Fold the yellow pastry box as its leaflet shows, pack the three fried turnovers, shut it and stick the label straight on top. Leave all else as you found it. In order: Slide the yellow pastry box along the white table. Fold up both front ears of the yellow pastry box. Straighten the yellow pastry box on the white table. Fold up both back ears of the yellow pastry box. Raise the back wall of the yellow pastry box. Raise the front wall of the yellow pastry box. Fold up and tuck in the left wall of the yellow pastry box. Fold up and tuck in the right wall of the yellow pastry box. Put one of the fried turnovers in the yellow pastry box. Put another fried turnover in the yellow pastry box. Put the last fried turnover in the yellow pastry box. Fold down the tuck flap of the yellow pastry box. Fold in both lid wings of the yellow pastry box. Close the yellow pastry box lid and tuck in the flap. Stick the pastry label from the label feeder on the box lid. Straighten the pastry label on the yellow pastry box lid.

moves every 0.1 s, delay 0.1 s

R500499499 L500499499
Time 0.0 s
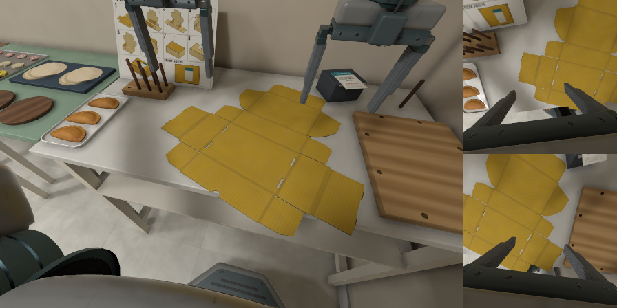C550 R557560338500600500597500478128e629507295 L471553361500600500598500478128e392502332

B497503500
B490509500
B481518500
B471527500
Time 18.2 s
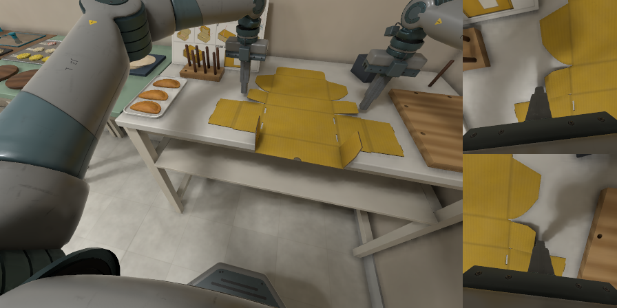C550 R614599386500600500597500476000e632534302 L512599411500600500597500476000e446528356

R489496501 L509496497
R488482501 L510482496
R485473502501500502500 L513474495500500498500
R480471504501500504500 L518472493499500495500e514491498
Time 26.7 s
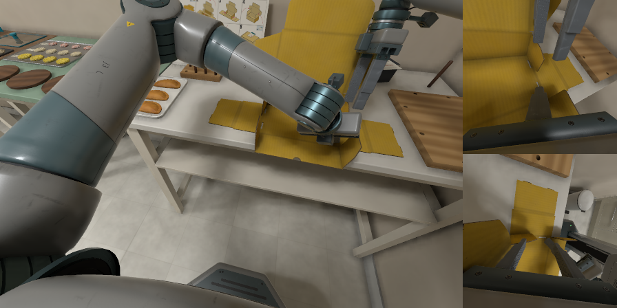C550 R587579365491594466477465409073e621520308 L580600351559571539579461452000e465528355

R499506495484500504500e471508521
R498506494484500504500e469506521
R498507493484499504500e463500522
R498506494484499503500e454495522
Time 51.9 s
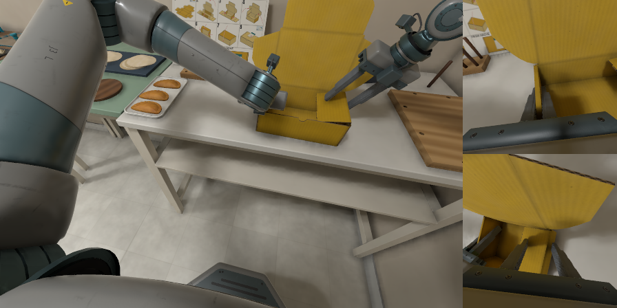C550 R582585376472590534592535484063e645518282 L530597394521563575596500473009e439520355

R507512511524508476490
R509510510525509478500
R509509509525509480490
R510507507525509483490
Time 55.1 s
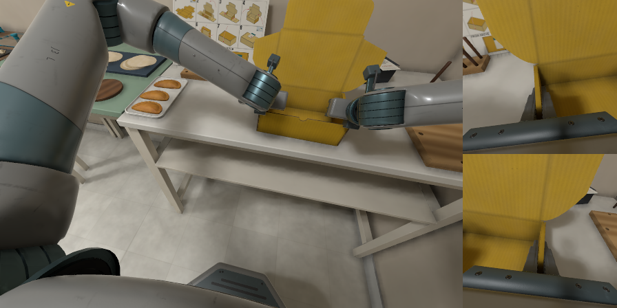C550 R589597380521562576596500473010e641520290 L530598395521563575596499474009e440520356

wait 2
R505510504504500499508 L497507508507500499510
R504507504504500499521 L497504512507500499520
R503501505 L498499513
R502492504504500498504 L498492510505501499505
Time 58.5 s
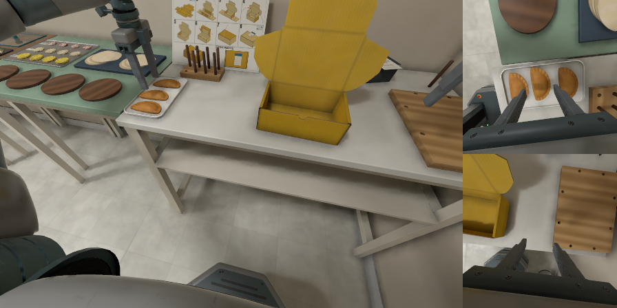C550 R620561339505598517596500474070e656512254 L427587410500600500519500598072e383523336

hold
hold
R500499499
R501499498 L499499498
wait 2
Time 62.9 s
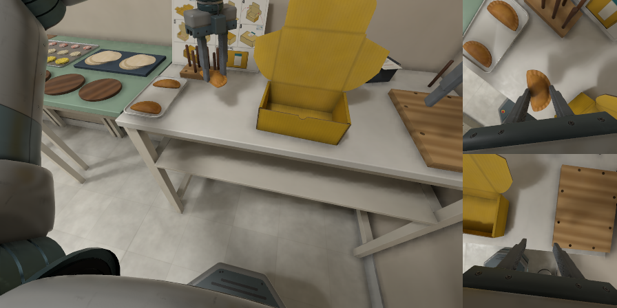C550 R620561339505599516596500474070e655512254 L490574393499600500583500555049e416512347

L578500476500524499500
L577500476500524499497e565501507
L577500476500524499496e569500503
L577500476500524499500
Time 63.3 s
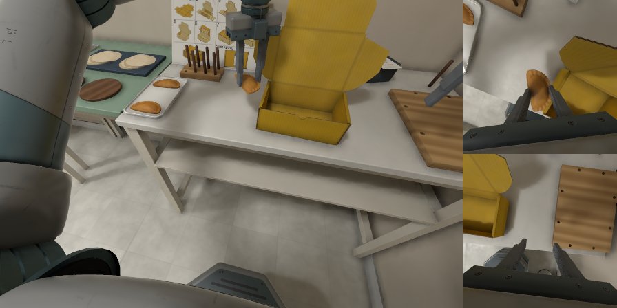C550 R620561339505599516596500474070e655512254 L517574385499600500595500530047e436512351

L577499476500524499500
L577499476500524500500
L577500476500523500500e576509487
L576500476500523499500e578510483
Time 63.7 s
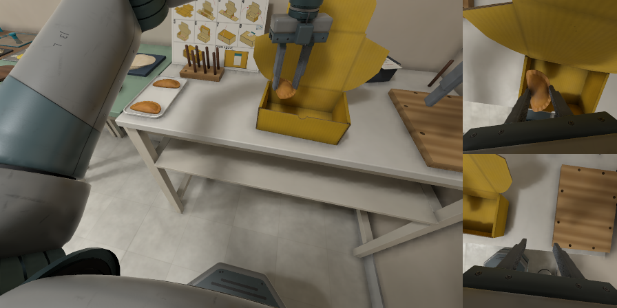C550 R620561339505599516596500474070e655512254 L543574378500600500600500502047e459512350

L575500477501523499500e577510477
L569499478501522499500e574511473
L550499484501516499500
L527499490
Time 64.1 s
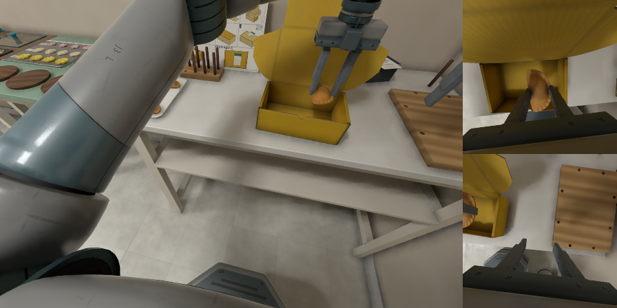C550 R620561339505599516596500474070e655512254 L568574370500600500597500476047e485515343

L509499496500504499500
hold
hold
hold
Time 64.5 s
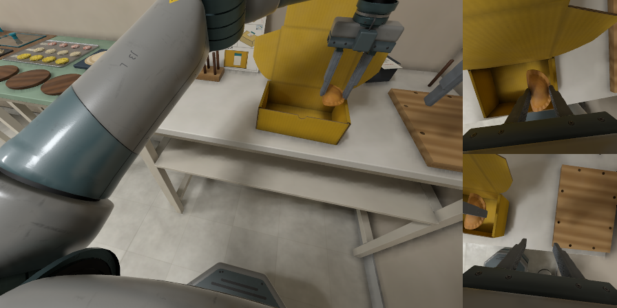C550 R620561339505599516596500474070e655512254 L572574369500600500596500471047e492516340

L500499499
hold
hold
L498514500501499500500
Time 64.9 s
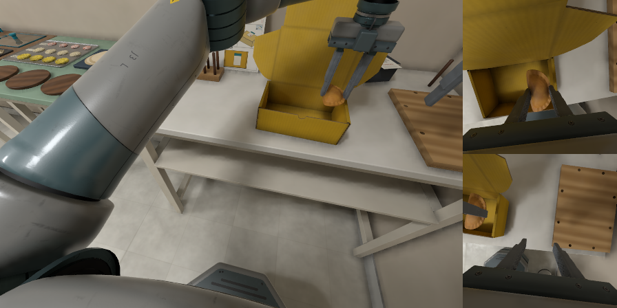C550 R620561339504599516596500474070e655512254 L572574369500600500596500471047e492516340

L498529501
L498541501
L498544500
L498544499e499523508
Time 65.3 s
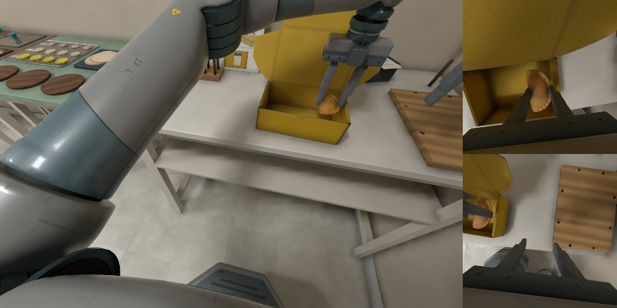C550 R620561339504599516596500474070e655512254 L572584370500600500596500472047e491520342

L499542498e500521506
L499535499
L498527499
L498516499
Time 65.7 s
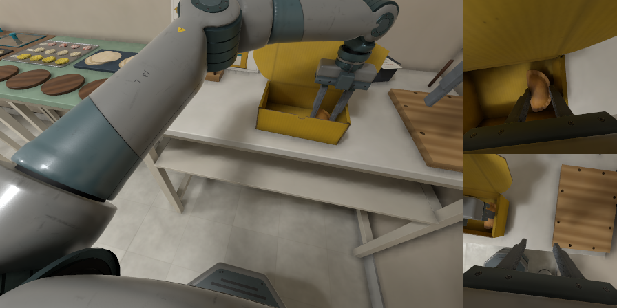C550 R620561339504599516596500474070e655512254 L572598369500600500596500472047e490527345

hold
hold
hold
L499499499
hold
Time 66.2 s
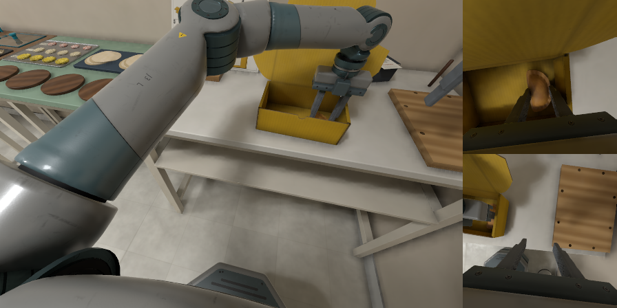C550 R620561339504599516596500474070e655512254 L572601369500600500596500472047e490530346

hold
hold
L498498499
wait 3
L498499499500500500512
hold
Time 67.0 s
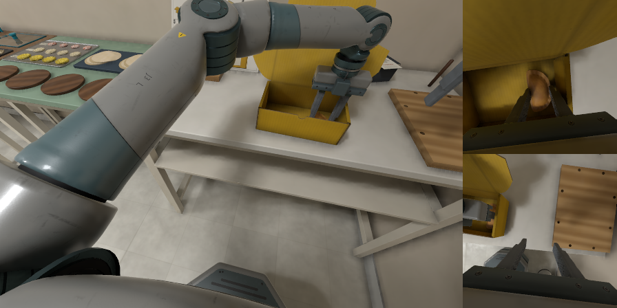C550 R620561339504599516596500474070e655512254 L572601369500600500596500472047e490530346

hold
L499499499
L499496499
L499485499
L499469499
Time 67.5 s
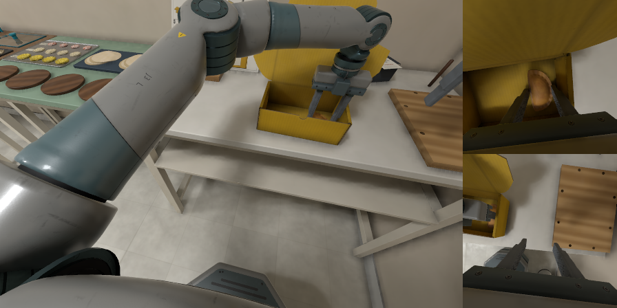C550 R620561339504599516596500474070e655512254 L572600369500600500596500472059e490530346

L499448500
L496434500e506467487
L485434503500497500500
L469445508500493500500
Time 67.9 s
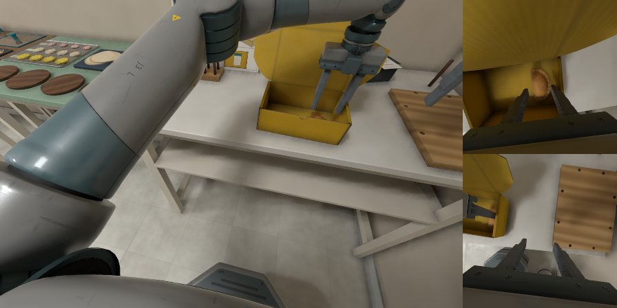C550 R620561339504599516596500474070e655512254 L572584370500600500596500472059e490523343

L447465515500487500500
L429482521500483500500e435485520
L417493524499480500500e424490521
L413496525499479500500e422493517
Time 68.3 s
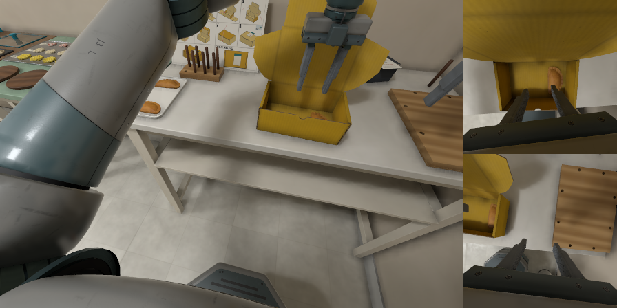C550 R620561339504599516596500474070e655512254 L554573375500600501599500486059e477514346

L413497524499479500500e423497513
L414497524500479500500e426500509
L414497525500479500500e429500504
L414497526500478501503e433502500
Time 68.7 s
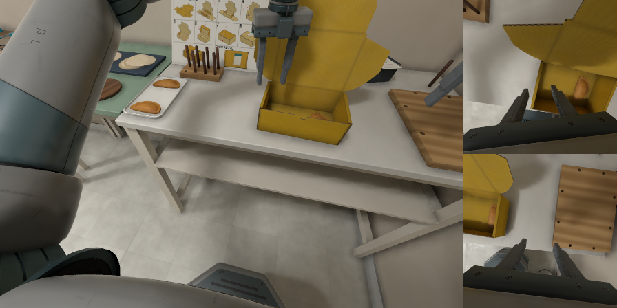C550 R620561339504599516596500474070e655512254 L526572384501600501599499511059e450511351

L415497529499475501500e438502496
L417498532499472501506e446503495
L419498538500467500500e453504494
L421498542500463500505e461505494
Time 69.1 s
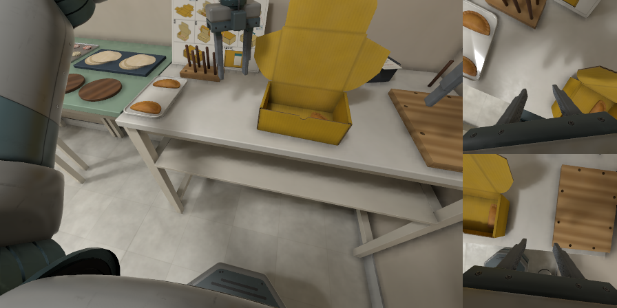C550 R620561339504599516596500474070e655512254 L498571394500600500592500540067e427511350

L422497545500460500500e469506495
L423498546500459501505e476506496
L425498545500458501500e484506498
L427500544501459501500e489508500
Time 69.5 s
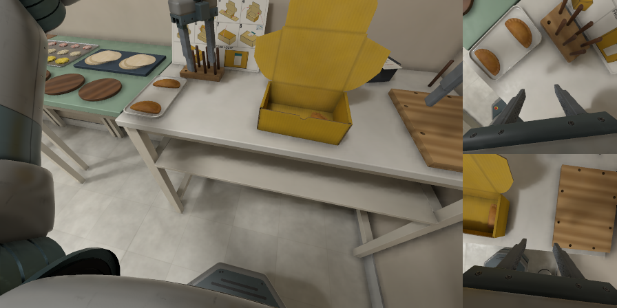C550 R620561339505599516596500474070e656512254 L472571409500600499565500576077e415513348

L432505540501465501500e493511502
L438512535501472501500e495515504
L445521529501483501500e495518505
L450530525501491501503e495521505
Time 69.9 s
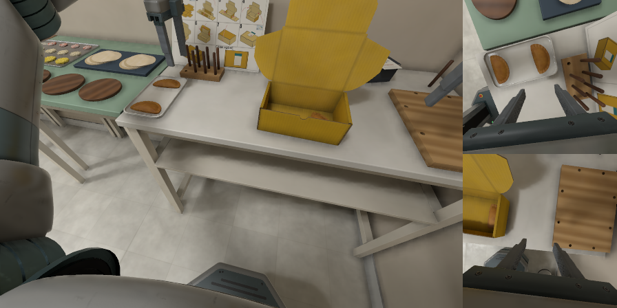C550 R620561339505599516596500474070e656512254 L450573422500600499530500595077e410516347

L456535521
L462535517
L473525511
L484514506
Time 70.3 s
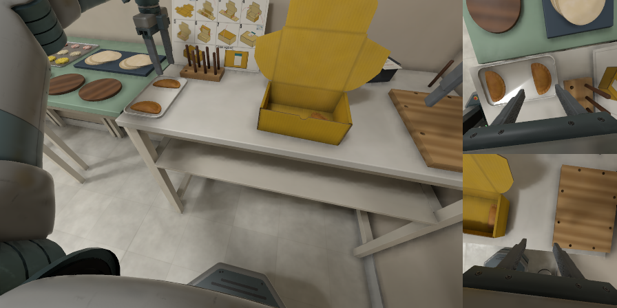C550 R620561339505599516596500474070e656512253 L436584429500600500525500597080e408523349

L494504502
hold
hold
hold
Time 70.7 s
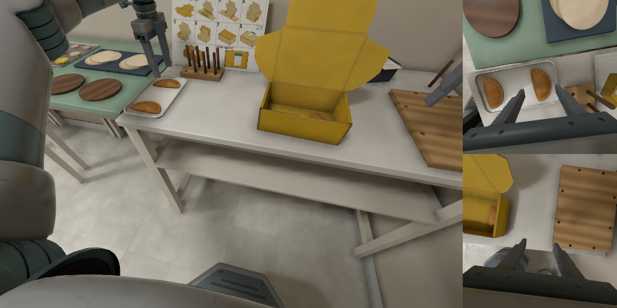C550 R620561339505599516596500474070e656512254 L433587431499600500525500597080e407525349

hold
hold
L501499498
hold
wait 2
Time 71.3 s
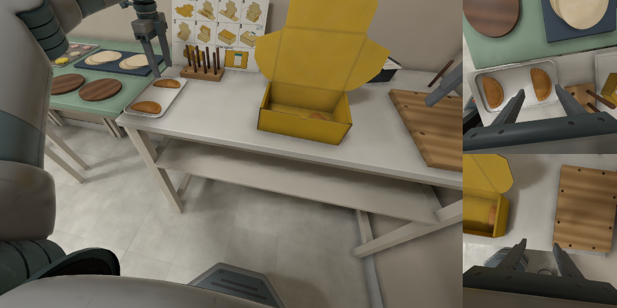C550 R620561339505599516596500474070e656512254 L433587430499600500525500597080e407525349

L501509501500495499486
L503517503500491499500
L503517503500492500500
hold
L500503500
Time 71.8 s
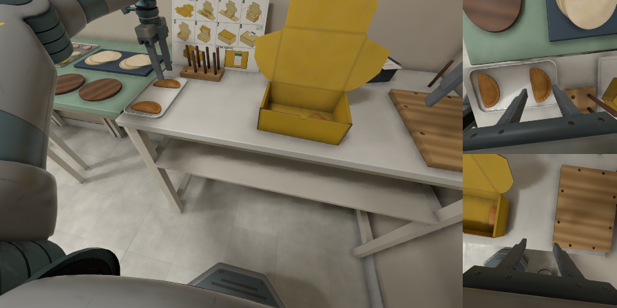C550 R620561339505599516596500474070e656512254 L434591431500600500519500598066e408528350

hold
hold
hold
hold
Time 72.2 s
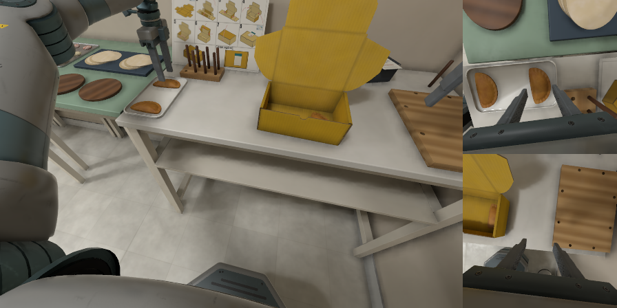C550 R620561339505599516596500474070e656512254 L434592432500600500517500598066e408528350

hold
L500505498
L500512498
L499520498
L499523499500500500497
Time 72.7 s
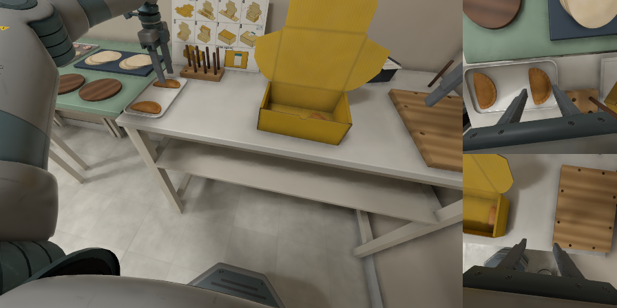C550 R620561339505599516596500474070e656512254 L434594432499600500517500598066e408529350

L500519500
L500512500
L500504500500500500497
hold
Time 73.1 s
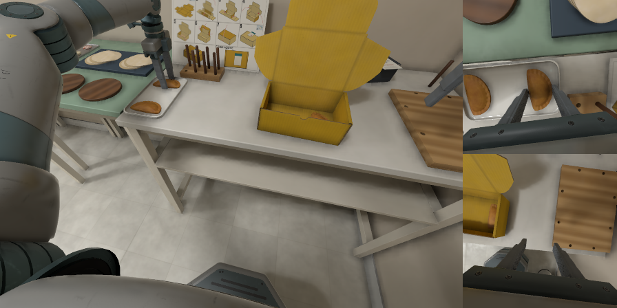C550 R620561339505599516596500474070e656512253 L434601432499600500517500598060e407532351

L500499499500500500497
hold
L500499498500500500497
hold
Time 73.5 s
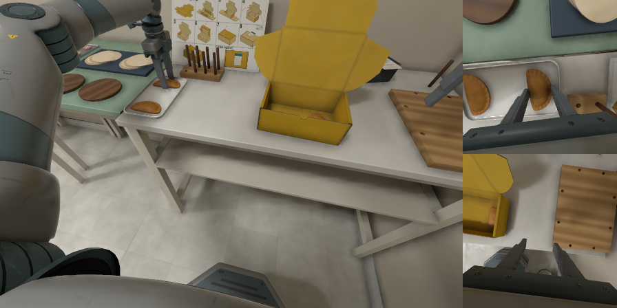C550 R620561339505599516596500474070e656512254 L434601432499600500517500598054e407533351

L500499499500500500497
Le504498501
L500499499500500499497
hold
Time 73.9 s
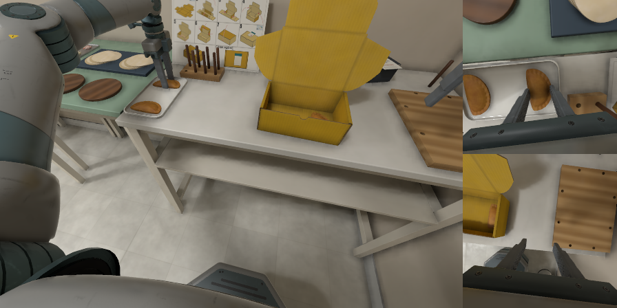C550 R620561339505599516596500474070e656512254 L434601432499600500517500598050e407533351

hold
hold
hold
L501484498
L505468496501502500500e507482499
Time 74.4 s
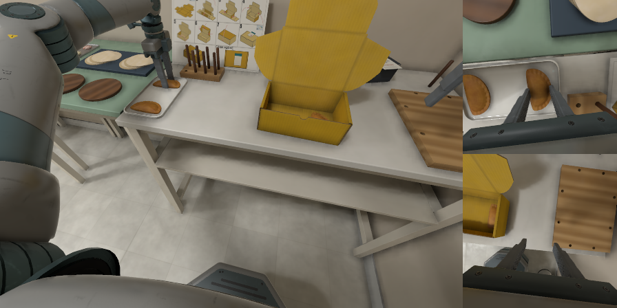C550 R620561339505599516596500474070e656512253 L434601432500600500517500598049e407533351

L515451491501508500500
L526443485500515500500
L537444479500520500500
L545450474500523501500
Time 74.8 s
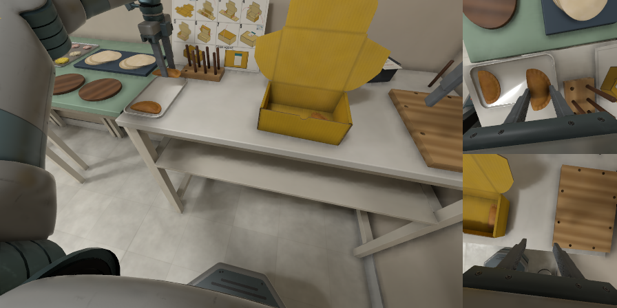C550 R620561339505599516596500474070e656512254 L440585429500600500528500596049e408525350

L553464467500526501500e511478497
L561477461500529500500e511482498
L568488455499530500500e512488499
L572494452499531499500e516491502
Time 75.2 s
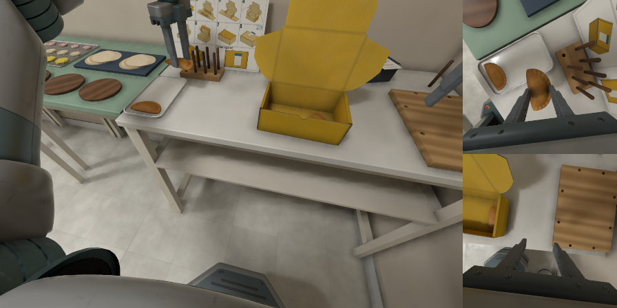C550 R620561339505599516596500474070e656512254 L458574419499600501555500583049e411517348

L573498450499531499500e521493504
L574499450499531499500e527494505
L574500450499531500500e533495506
L576499452499531500500e541496507
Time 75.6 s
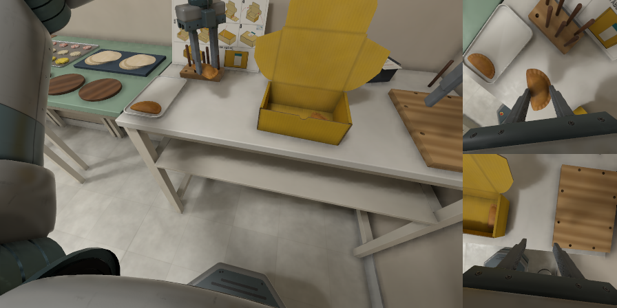C550 R620561339505599516596500474070e656512254 L483573403500600501581500558049e416513348

L577500456500530500500e548498508
L579500461500530499500e555499507
L581501466499529499500e563502506
L583501469499529499500e570504504
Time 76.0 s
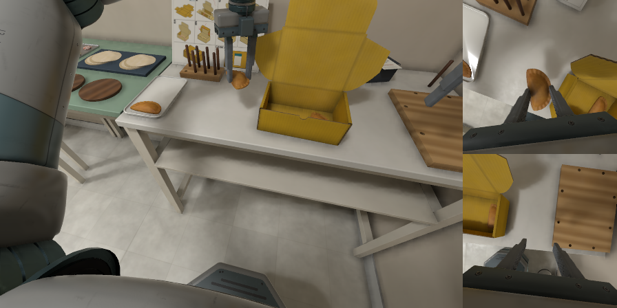C550 R620561339505599516596500474070e655512254 L509573389499600501596500526049e431512351

L583501471499529499500e574505500
L583500472500529499500
L581500473500528499500
L576500475500526499500
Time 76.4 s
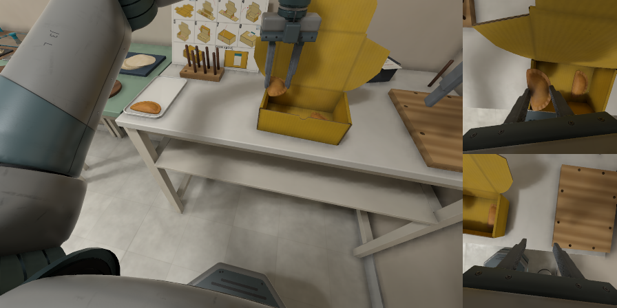C550 R620561339505599516596500474070e655512254 L537574380500600500600500493049e454512351

L555501482501519499500
L531500489501511499500
hold
hold
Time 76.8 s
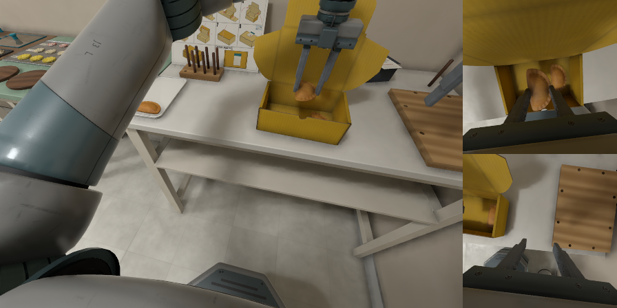C550 R620561339504599516596500474070e655512254 L555574374500600500596500472049e473515348

hold
hold
L500499499
hold
